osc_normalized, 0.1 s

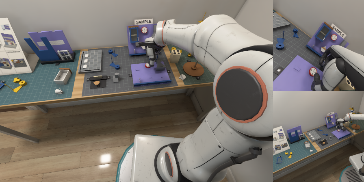R 606 136 56, 0 0 -100, 97 22 0, 26, tips 24 34 155, 24 99 156, 9 62 105, -14 57 94, -30 55 85. Base. Camera 12 163 581, 56 5 -83, 9 -100 0

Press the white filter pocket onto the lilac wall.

[-0.001, -0.002, 0.046, 0.000, 0.000, 0.000, 0.63, 0.000, 0.000, 0.000, 0.000, 0.000, 0.000, 0.000, 0.000, 0.000, 0.000, 0.000, 0.000, 0.000, 0.000, 0.000, 0.000, 0.000, 0.000]
